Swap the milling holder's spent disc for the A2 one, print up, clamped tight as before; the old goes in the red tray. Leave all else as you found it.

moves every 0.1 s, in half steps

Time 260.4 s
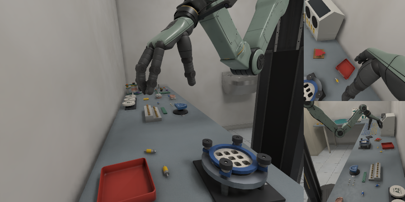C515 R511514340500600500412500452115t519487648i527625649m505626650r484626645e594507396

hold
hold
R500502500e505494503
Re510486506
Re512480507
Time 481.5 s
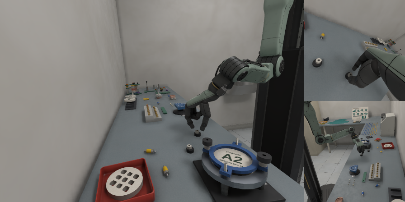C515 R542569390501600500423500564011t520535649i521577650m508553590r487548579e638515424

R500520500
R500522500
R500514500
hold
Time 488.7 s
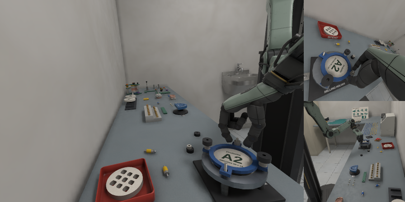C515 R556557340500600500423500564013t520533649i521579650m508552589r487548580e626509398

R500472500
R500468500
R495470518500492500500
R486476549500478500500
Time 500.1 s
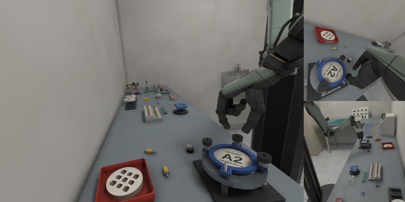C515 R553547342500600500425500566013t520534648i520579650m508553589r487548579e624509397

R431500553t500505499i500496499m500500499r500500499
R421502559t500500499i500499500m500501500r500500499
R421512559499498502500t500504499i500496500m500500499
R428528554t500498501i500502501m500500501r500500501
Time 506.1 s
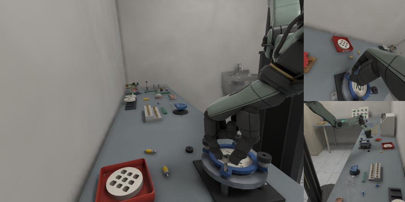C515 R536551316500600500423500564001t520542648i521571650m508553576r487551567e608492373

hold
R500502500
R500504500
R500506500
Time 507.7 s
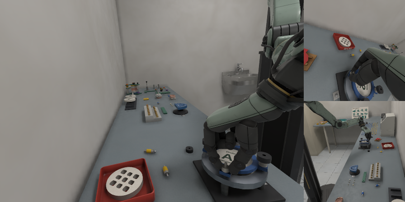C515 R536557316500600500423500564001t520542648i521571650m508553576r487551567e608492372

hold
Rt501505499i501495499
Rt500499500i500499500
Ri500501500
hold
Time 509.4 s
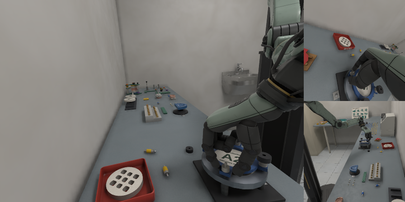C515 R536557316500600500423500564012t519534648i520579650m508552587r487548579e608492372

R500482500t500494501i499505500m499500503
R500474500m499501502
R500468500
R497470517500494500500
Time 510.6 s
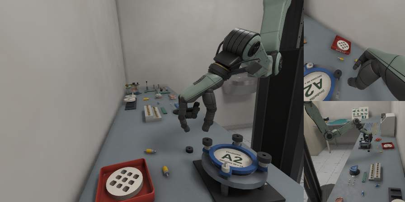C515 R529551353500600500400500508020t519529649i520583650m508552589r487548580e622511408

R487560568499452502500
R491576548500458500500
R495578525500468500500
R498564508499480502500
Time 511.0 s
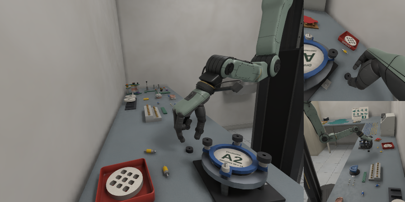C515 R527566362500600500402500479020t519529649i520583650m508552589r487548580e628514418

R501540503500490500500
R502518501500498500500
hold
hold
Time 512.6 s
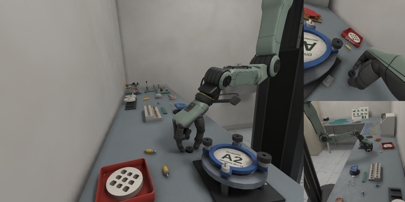C515 R527575363500600500403500477020t519529649i520583650m508552589r487548580e628514419

Rt500505500i500497500
Rt501508500i501494500
hold
Rt500507500i501493500
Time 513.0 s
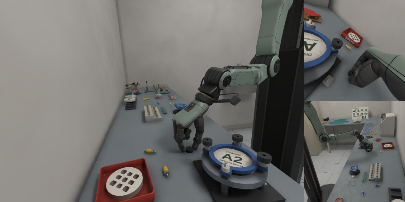C515 R527575363500600500403500477011t520535649i521579650m508552589r487548580e628514419

Rt500506500i501494500
Rt500502499i500498499
Rt500505498i500494498m500500499r500500499
Rt501509497i501490497m500500496r500500497
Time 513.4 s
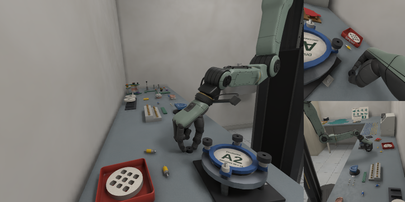C515 R527575363500600500403500477009t520537649i521577650m508553589r487548579e628514419

Rt501513497i502487497r500500496
Rt501512497i502488497m500500496
Rm500500496r500500496
hold
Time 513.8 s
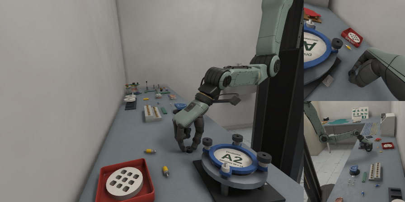C515 R527575363500600500403500477008t520538649i521576650m508553583r487548574e628514419

Rm500500496r500500497
R502500501m500500496r500501497
R500488500
R501472498m500500497r500501497
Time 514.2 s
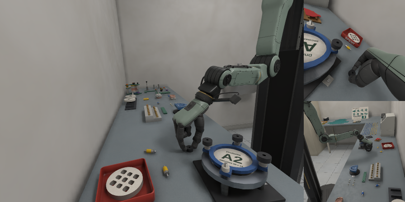C515 R527573363500600500403500477008t520538649i521576650m508553579r487549571e629514419

R500446496m500500497r500501497
R502426492
R504414477m500501498r500501498
R507414458
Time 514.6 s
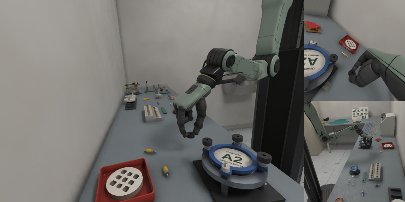C515 R528556359500600499403500477008t520538649i521576650m508553576r487550568e628514418

R511430435
R517454413
R519476401
R519492398
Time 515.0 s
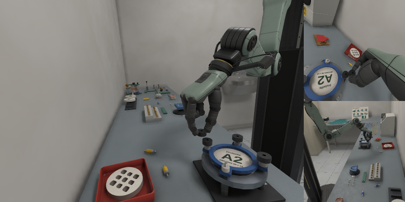C515 R531548340500600500403500477008t519538649i521576650m508554576r487551567e622511409

R519500398
R519502401
R518508416
R513512436
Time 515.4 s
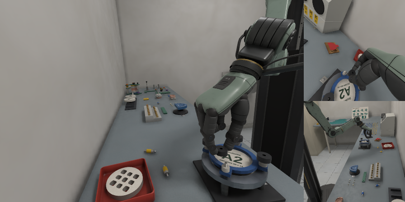C515 R535549319500600500403500477008t519538649i521576650m508554576r487551567e617507397

R508512465
R502508492
R499504502
hold
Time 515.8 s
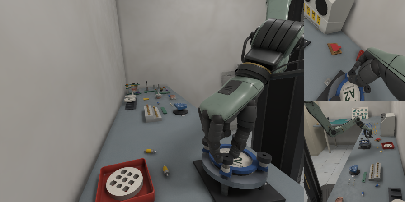C515 R536551317500600500403500477008t519538649i521576650m508554576r487551567e617506395

hold
hold
hold
R500500500
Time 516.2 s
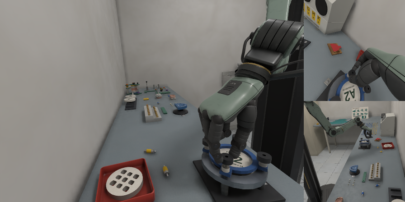C515 R536551317500600500403500477008t519538649i521576650m508554576r487551567e617506395

R500504500
R500506500
R500508500t502511497r500501500
R500508500
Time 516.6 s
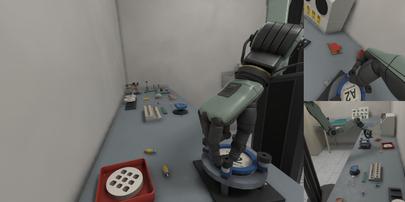C515 R536552317500600500403500477008t520538649i521576650m508554576r487551567e617506395

R500508500
R500508500
hold
R501502498
hold
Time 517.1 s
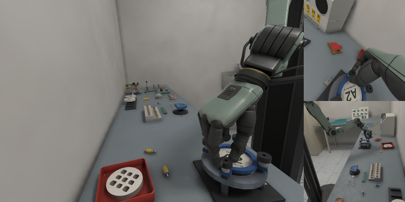C515 R536553317500600500403500477008t520538649i521576650m508554576r487552567e617507395

hold
R501502498500528500500
R501502498500556500500
R501502498500568500500
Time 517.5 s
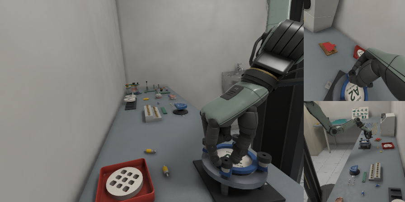C515 R536553317500600499400500504008t519538649i521576650m508554576r487552567e616505391

R501502498502572501500
R501502498503574499500
R501502498501572498500
R499502497500568500500t504511497
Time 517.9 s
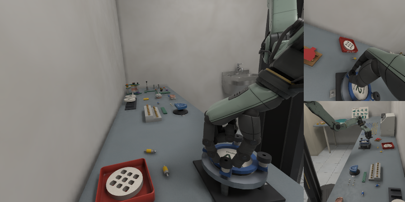C515 R536553316500600499417500556008t519538649i521576650m508554576r487552567e611497378

R499502497502566501500
R501500498501558498500
R499502497501546498500
R499502497501542498500
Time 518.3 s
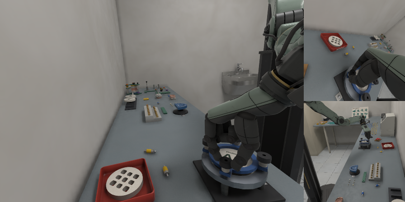C515 R536553316499600500446500584008t519538648i521577650m508554576r487552567e604484365

R498500499501540498500t503510497i501489497
R498500499500528500500t501504499i500495499
Rt500501500i500501500
Rt500499500
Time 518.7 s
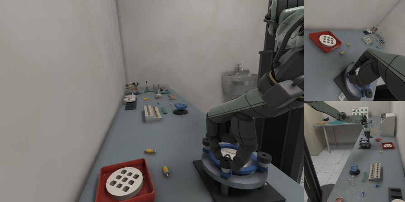C515 R536553316499600500460500592010t519537649i520578650m508554576r487552567e598475359

hold
Rt501499500i500501500
Rt501498500i500502500
Rt501493500i500505500m500500502r500499502
Ri499505500m500499507r500498506
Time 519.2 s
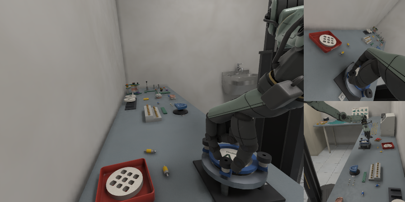C515 R536553316499600500460500592014t520534649i521581650m508554576r487551568e598474359

Rt500495500i499503500m500498509r500497508
Rm500499509r500498508
Rm500500506r500499506
Rm500500503r500500504
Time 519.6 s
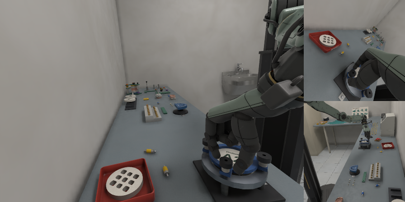C515 R536553316499600500460500592020t520529649i520584650m508552587r487548577e598474359

Rm500500503
hold
hold
R500484500m500501501
R500470500500498500500
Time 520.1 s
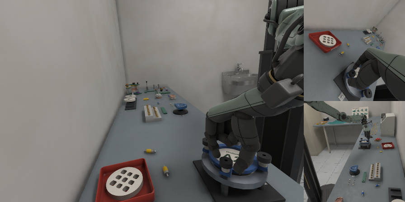C515 R536552316499600500460500592020t520529649i520584650m508552589r487548579e599475360

R501478498499486502500
R504492500497472505500
R503496502496466507500
R503498502496464507500
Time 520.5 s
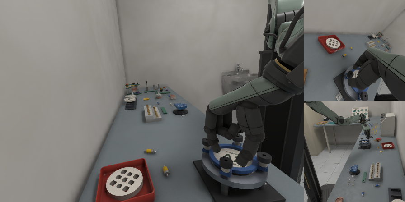C515 R536549316496600498444500583020t520529649i520584650m508553590r487548579e605486367

R502498501495460509500
R503498499494454510500
R504498500494446510500
R504498500495438513500
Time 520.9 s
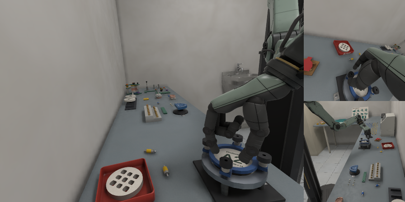C515 R536548315492599492419498558020t520529649i520584650m508553590r487548579e613498379

R504500500491430516500
R504500500491428516500
R503500502491428516500
R504500500489432515500
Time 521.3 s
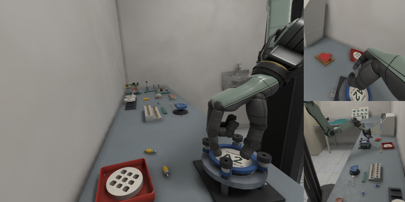C515 R537547315488597481401489508020t520529649i520584650m508553590r487548579e623509398

R503502499490440513500
R500502500492446509500
R500500500492448509500
R500502500492452509500
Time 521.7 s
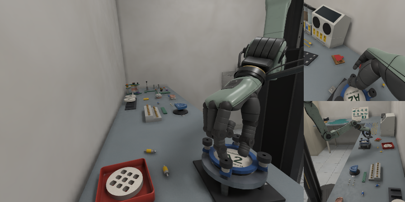C515 R538547314490595471408480466020t520529649i520584650m508553590r487548579e626512409

R500502500493456508500
R500502500493458508500
R500500500493458508500
R500500500493458508500
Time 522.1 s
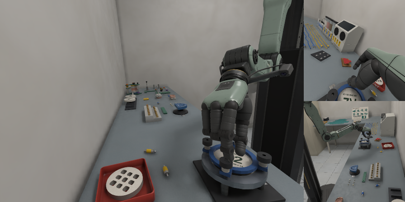C515 R539547314495593465426473438020t520529649i520584650m508553590r487548579e625513412

R498500499496458507500
R498500499496458507500
R499500497493456508500
R501502498495452509500
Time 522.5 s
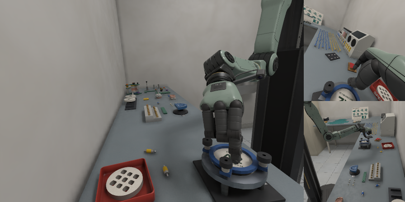C515 R539547314501592461452466419020t520529649i520584650m508553590r487548579e619511411

R501500498495450509500
R499500497494446510500
R500500496493438512500
R500498496494442510500
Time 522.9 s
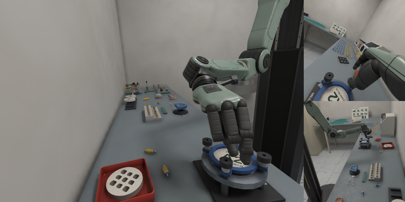C515 R540547313510591459493459409020t520529649i520584650m508553590r487548579e606506407

R501498498497466505500
hold
hold
hold
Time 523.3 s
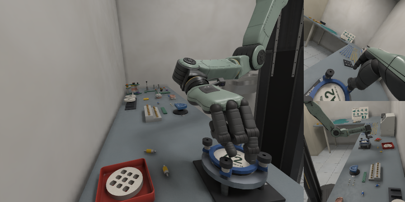C515 R540547313514590459507458410020t520529649i520584650m508553590r487548579e600503404

hold
hold
R498502499
hold
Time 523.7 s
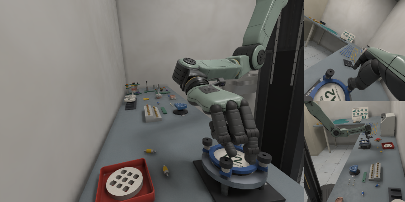C515 R540547313514590459507458409020t520529649i520584650m508553590r487548579e600503404

hold
hold
Rt509504501i500508500m500500502
Rt539521495i500527499m499503523r500499512
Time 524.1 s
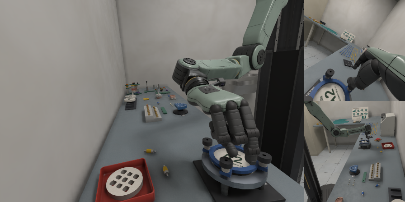C515 R540547313514590459507458409020t525531649i520588651m508552591r487548580e600503404

Rt559545479i504560486m496543557r497517547
Rt552565459i508571472m495607545r493572562
Rt518571448i511551475m499626504r491621525
Rt491553459i511529478
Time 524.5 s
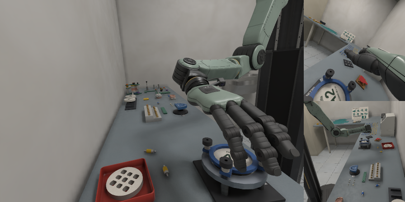C515 R540547313514590459507458409041t586605603i529662625m504667637r478642640e600503404

R500500500t489526478i507510491
Rt491507497i501498502m501503497
Rt496489509i492467525m499463523r501485510
Rt488473515i489427534m499408521r504429520
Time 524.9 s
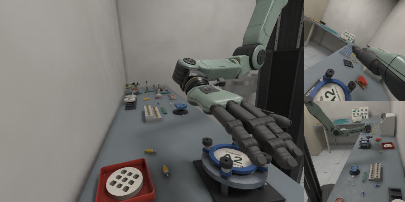C515 R540547313514590459507458409021t571615598i528650636m505661640r478658630e600503404

Rt476456512i492404522m502381477r508389487
Rt463447498i498423505m503412442r508405447
Rt468458491i501457495
Rt481477493r502490470
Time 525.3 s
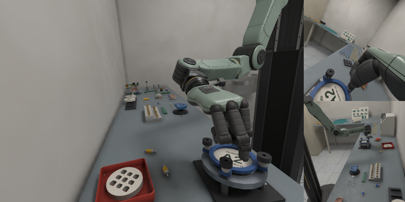C515 R540547313514590459507458409000t534558600i523561650m507553592r487549588e600503404

Rt492494496r500498492
Rt497498498r500500494
R500510500i500499500
R500522500t498498499i500502501
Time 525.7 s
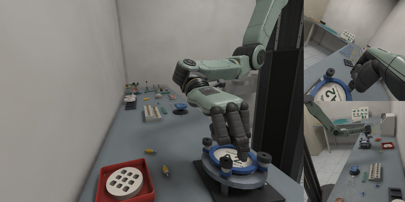C515 R540549313514590459507458409000t528554597i523558649m507552590r487548580e600503404

R500530500i500499500
R498532499
R480524503
R453508506
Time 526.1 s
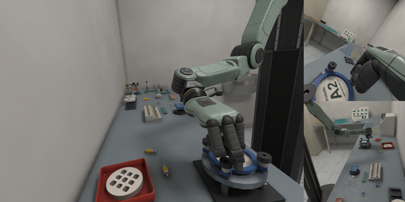C515 R537555313514590459507458410000t528553597i523558649m507552590r487548580e597501403

R446500522
R457500544
R486500554i501495499
R517500547i501494498
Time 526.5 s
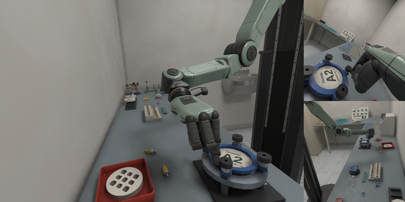C515 R530555321514590459507458410000t528553597i523558649m507552590r487548580e592498405

R540500515i501497499
R546500480
R534502457i500501500
R513502445i499503501
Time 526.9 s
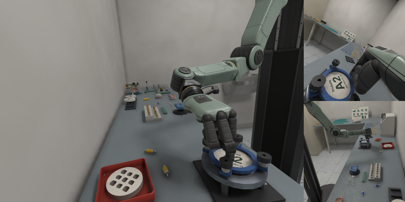C515 R539554318514590459507458409000t527551597i524553647m507552590r487548580e599503406

R482502455i499504501
R455500482i499504501
R449500517i499504501
R456500549
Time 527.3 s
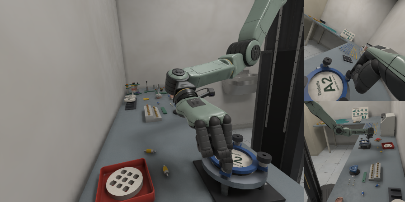C515 R531555315514590459507458409000t528553597i522563650m507552590r487548580e592498402

R483500559
R518500549i500496499
R540500511
R546502475i500501500
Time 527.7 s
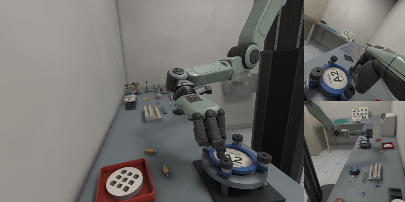C515 R535554322513590459507458410000t528553597i523556648m507552590r487548580e596502407

R533502454i500499500
R511502444i499503501
R480502459
R453500485i499507503
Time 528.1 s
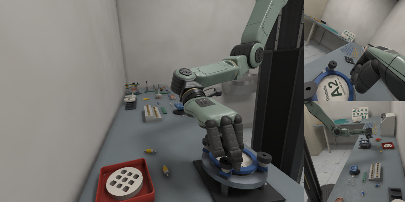C515 R537555313514590459507458409000t528553597i523558649m507552590r487548580e597501403

R448500519i499503501
R458498550i500501500
R487498555i500498499
R521500544i501497499
